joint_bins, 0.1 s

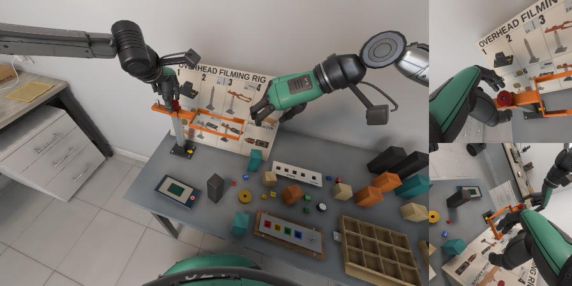R joints 65 76 -55 123 105 -59 -56, 425 -181 264, 33 3 -94, -1 100 3, 48, tips 15 16 124, 23 78 126, 6 79 125, -10 40 66, -21 40 59. L joints 117 37 -116 106 68 -57 72, 544 79 242, 0 -1 -100, -99 11 0, 46, tips 15 -16 124, 24 -77 126, 6 -78 125, -10 -40 66, -21 -39 60. Torso joints 285. Base. Head -5 46. Camera 115 -7 565, 63 -6 -78, -9 -100 1

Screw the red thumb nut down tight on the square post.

128 128 128 128 128 128 128 127 128 128 128 128 128 128 128 128 128 128 128 128 128 128 128 129 113 127 120 135 103 167 123 128 128 128 128 128 128 128 128 128 128 128 128 128 128 128 127 128 128 128 128 128
